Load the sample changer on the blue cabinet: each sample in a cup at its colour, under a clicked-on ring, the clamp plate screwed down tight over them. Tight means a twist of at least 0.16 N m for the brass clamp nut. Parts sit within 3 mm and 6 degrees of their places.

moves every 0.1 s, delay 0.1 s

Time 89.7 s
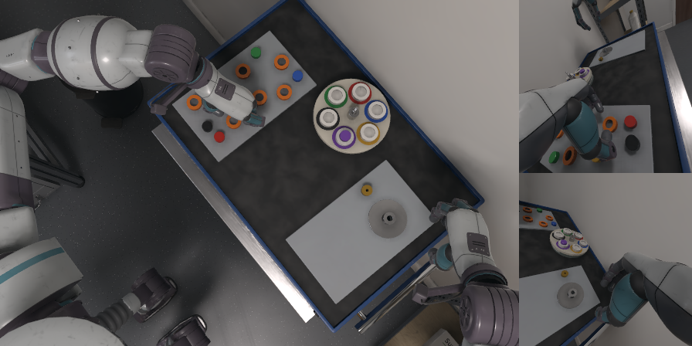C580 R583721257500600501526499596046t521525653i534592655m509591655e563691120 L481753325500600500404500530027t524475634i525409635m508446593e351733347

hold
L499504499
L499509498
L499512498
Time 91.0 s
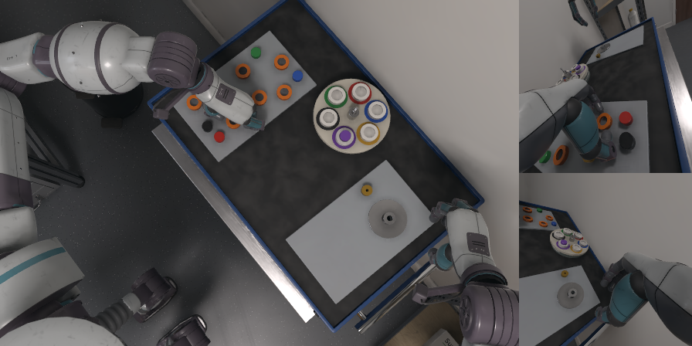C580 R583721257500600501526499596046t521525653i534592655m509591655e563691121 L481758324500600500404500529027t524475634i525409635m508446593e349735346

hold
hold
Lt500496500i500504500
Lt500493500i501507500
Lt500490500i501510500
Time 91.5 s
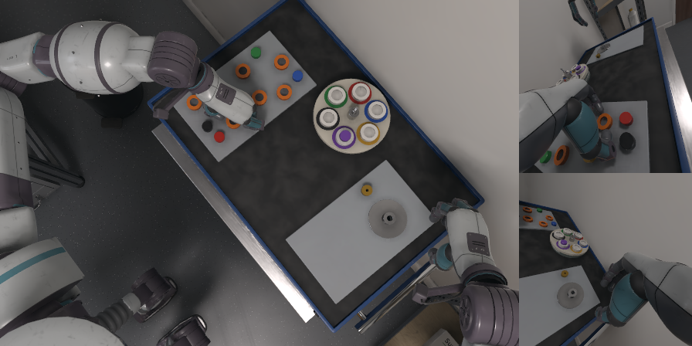C580 R583721257500600501526499596046t521525653i534592655m509591655e563691121 L481758324500600500404500529024t524473634i525411636m508446593e350735347

Lt500490500i501511500
Lt500497500i500501500
Lt501498497i501507496m500500498
Lt502491494i503514492m500500496
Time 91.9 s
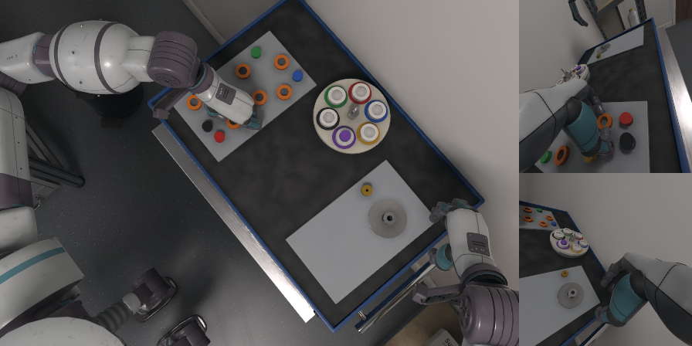C580 R583721257500600501526499596046t521525653i534592655m509591655e563691121 L481758324500600500404500529015t524467635i525417637m508446593e350735347

Lt502485492i504519490
L500500500t502484494i503517492m500500496
Lt501481493i503520492m500500496
L500497500m500500496
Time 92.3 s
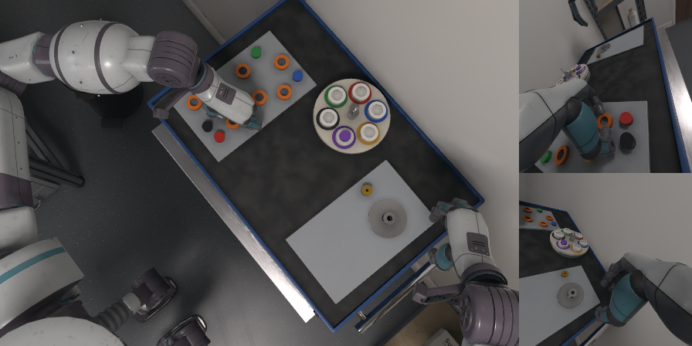C580 R583721257500600501526499596046t521525653i534592655m509591655e563691121 L481758325500600500404500529015t525467633i526418635m508446588e350735347

L500492500m500500496
L503483500500499500500e505493503
L509474498500497500500t502480491i504519490m500500496
L520470496500494500500
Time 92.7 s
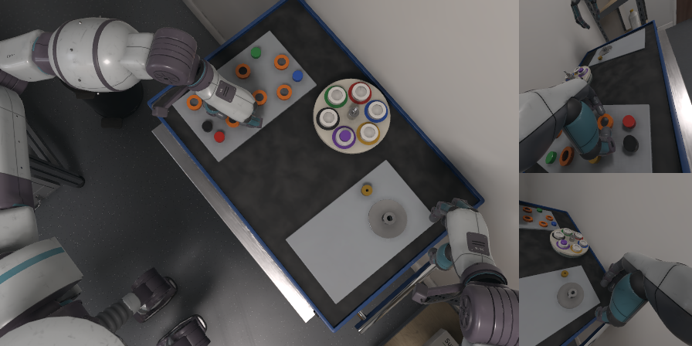C580 R583721257500600501526499596046t521525653i534592655m509591655e563691121 L482753325500600500404500528015t524468634i526419636m508446583e351734347

L535472494500491500500m500499497
L546479492500489500500
L552486490500487500500m500499498
L553490490501486500500
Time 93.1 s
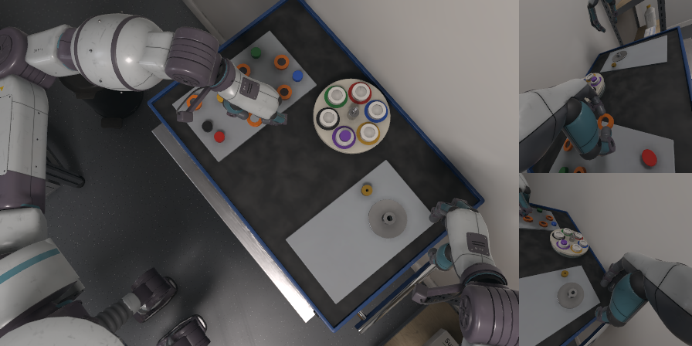C580 R583721257500600501526499596046t521525653i534592655m509591655e563691121 L496743322500600499401500516015t525468634i527419636m508445580e367733351

L553493490501486499500e557496501
L554494490501486499500e555495499
L554495490501486499500e556495496
L552497490501487499500e555496493
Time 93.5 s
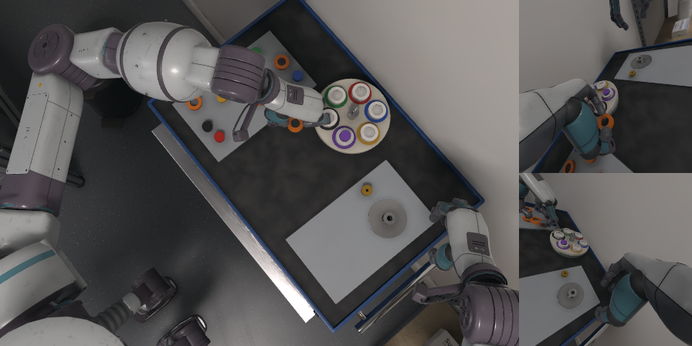C580 R583721257500600501526499596046t521525653i534592655m509591655e563691121 L516740319499600500400499498015t525468634i527419636m508445579e391732351

L549497491501489499500e548495492
L543499492501491499500
L535500493501493499500
L525502495501495499500
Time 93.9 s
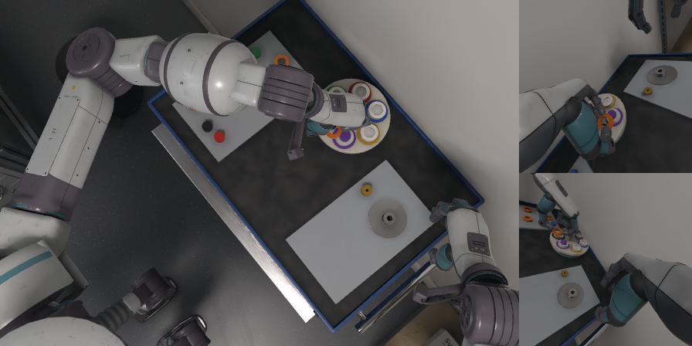C580 R583721257500600501526499596046t521525653i534592655m509591655e563691121 L538739314499600500402499481015t525468634i527419636m508445579e412730348

L515503498
L507505500
L502504500
L500503500
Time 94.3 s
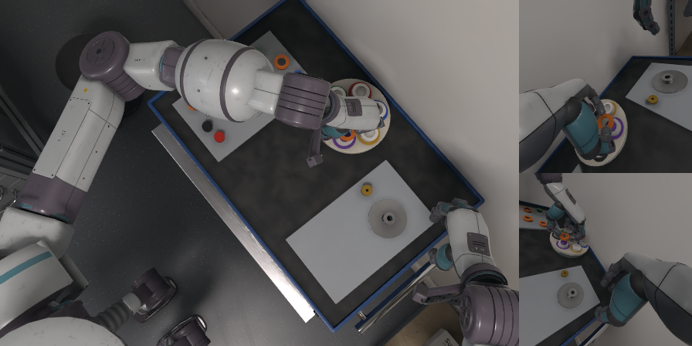C580 R583721257500600501526499596046t521525653i534592655m509591655e563691121 L544740314500600500403500478015t525468634i527419636m508445579e419730346

L500502500
hold
hold
hold
L501503499502500501500
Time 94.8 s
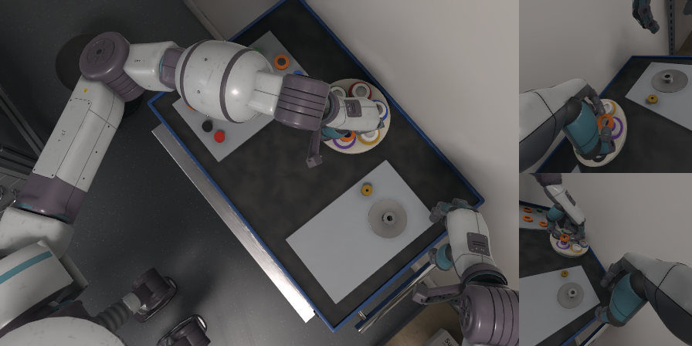C580 R583721257500600501526499596046t521525653i534592655m509591655e563691121 L544740313500600500402500478015t525468634i527419636m508445579e419730346

L501505498504500503500
L502507498503500504500
L501508499501500504500
L500508501
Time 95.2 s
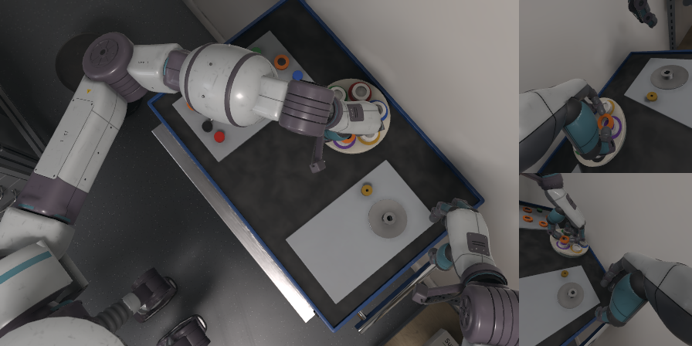C580 R583721257500600501526499596046t521525653i534592655m509591655e563691121 L544743313496600504403497478015t525468634i527419636m508445579e421730345

L499505502499500500500
L499503502496500499500
L499503502494500499500
L500504502494500499500
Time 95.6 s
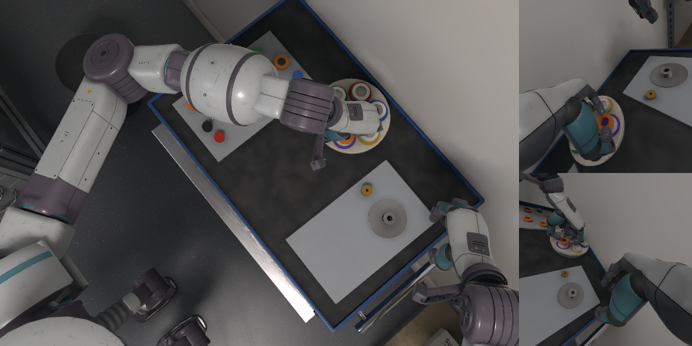C580 R583721257500600501526499596046t521525653i534592655m509591655e563691121 L544745313496600500403496478015t525468634i527419636m508445579e421731345

L500505501495500499500
L500503500497500499500
hold
hold
